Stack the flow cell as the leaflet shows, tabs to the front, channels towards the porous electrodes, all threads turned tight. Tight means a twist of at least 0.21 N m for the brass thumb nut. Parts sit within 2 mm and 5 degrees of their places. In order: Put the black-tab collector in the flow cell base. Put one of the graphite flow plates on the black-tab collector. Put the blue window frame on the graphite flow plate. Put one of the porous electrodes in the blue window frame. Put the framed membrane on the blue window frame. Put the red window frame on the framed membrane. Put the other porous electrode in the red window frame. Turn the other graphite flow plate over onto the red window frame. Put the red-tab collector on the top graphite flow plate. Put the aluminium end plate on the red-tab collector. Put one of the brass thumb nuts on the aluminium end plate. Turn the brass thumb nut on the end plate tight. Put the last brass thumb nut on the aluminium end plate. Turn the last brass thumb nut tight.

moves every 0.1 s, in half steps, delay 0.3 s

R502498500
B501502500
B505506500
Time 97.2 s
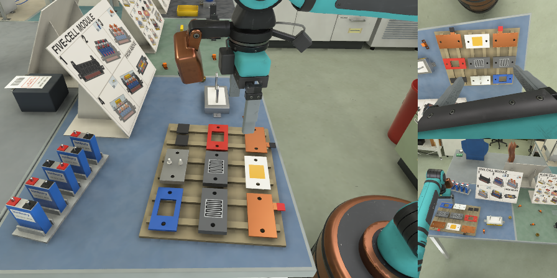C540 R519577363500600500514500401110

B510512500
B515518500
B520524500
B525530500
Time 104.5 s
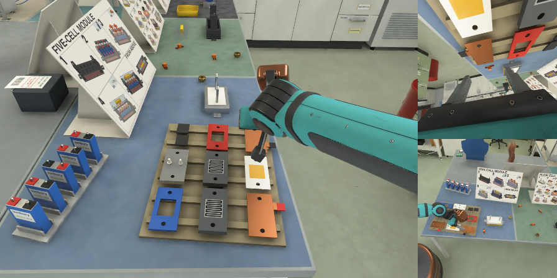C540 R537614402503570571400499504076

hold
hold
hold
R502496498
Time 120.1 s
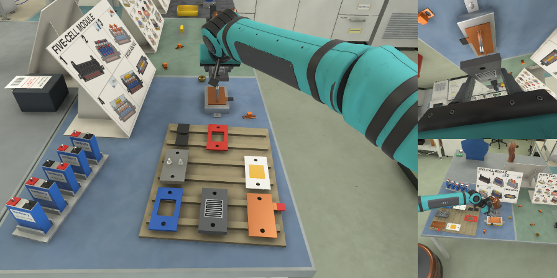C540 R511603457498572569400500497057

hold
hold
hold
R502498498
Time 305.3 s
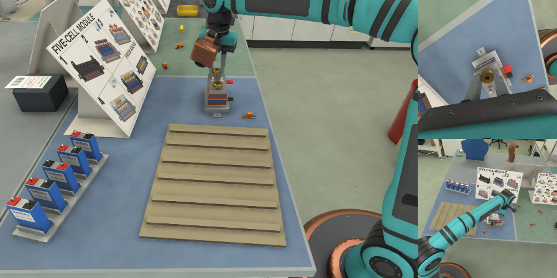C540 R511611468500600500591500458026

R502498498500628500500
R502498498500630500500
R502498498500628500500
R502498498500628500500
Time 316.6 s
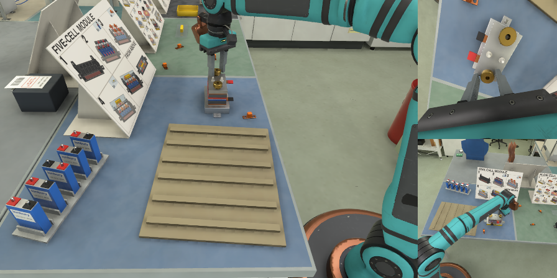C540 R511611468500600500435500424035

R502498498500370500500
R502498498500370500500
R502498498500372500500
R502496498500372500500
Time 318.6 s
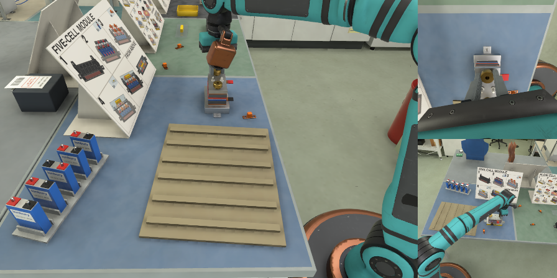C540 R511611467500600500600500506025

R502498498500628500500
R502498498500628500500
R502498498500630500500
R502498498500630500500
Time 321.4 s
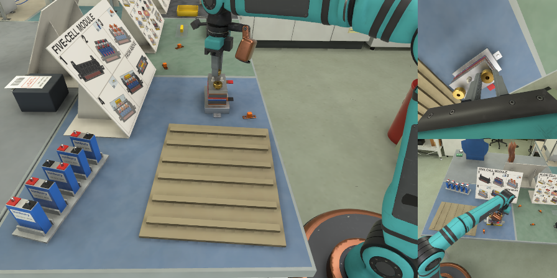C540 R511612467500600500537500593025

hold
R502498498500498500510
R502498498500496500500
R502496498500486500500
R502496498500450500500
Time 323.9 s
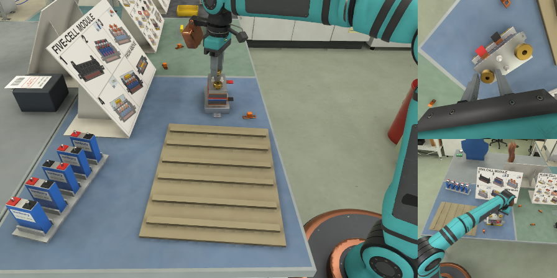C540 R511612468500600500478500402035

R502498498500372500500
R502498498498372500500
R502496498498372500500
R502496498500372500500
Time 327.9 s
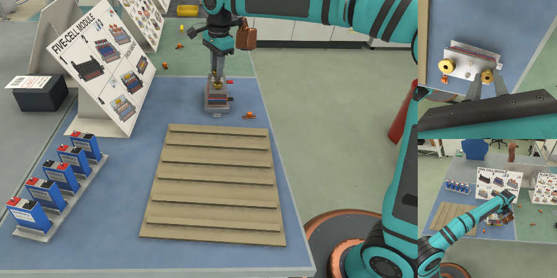C540 R511612468500600500458500591025

hold
R502498498500506500500
R502498498500514500500
R502498498500522500500
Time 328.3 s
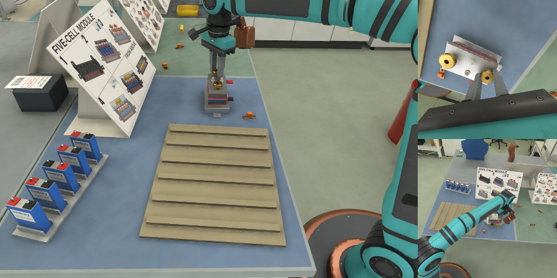C540 R511612468500600500436500577025

R502498498500526500500
hold
hold
R502496498500504500500
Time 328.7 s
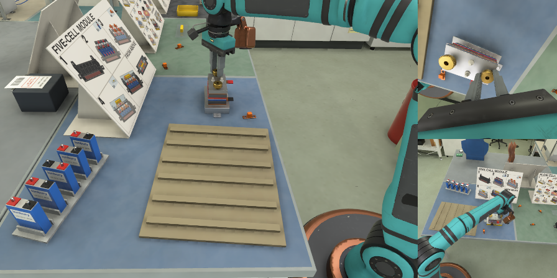C540 R511612468500600500442500582025

hold
hold
R502496498500502500515
hold
hold
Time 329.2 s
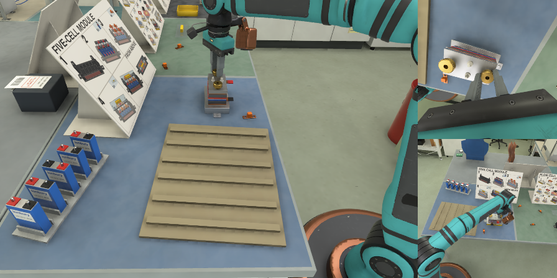C540 R511612468500600500447500585025

hold
hold
hold
R502482498
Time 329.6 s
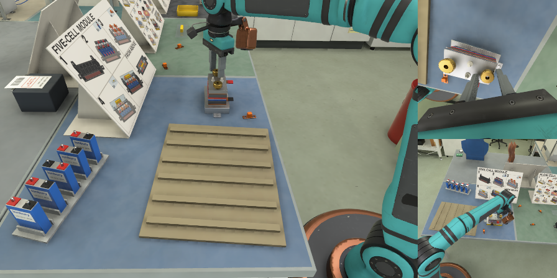C540 R511612468500600500448500585040

R503464496500500500517
R506442491
R512430482502500500540
R522420468502500500540
R534414451500500500532
R542414439
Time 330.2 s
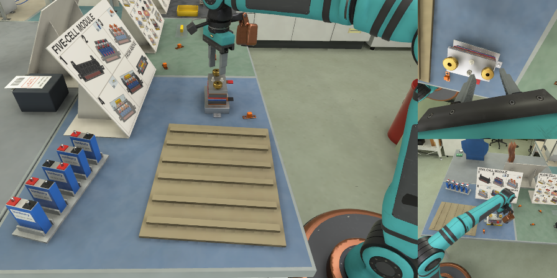C540 R511606467500600500448500585067

R548424432
R548440430
R545454435
R536468448
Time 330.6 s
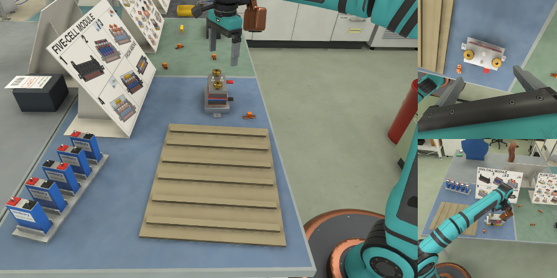C540 R516591459500600500448500585110

R528478462
R516490479
R508494489
hold
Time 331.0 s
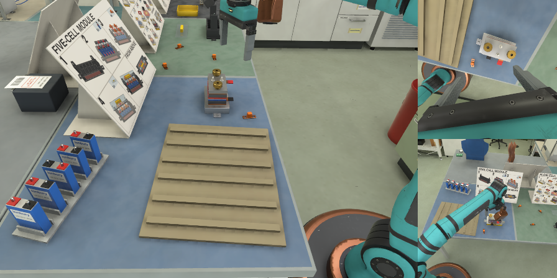C540 R524584448500600500448500585110

hold
hold
hold
hold
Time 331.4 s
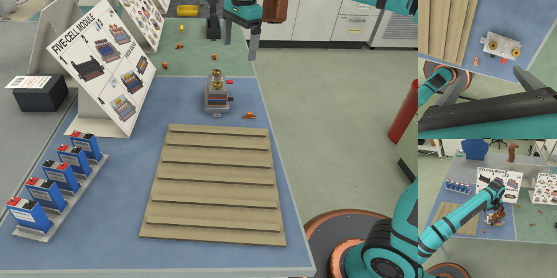C540 R525583447500600500448500585110

hold
hold
hold
hold
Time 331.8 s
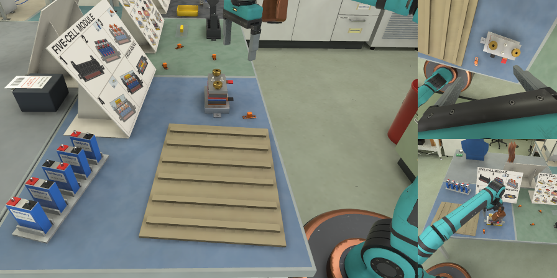C540 R525583447500600500448500585110

hold
hold
hold
hold
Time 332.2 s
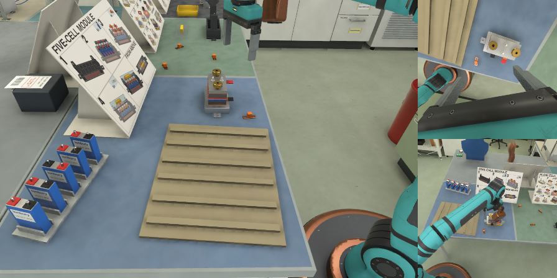C540 R525583447500600500448500585110

done
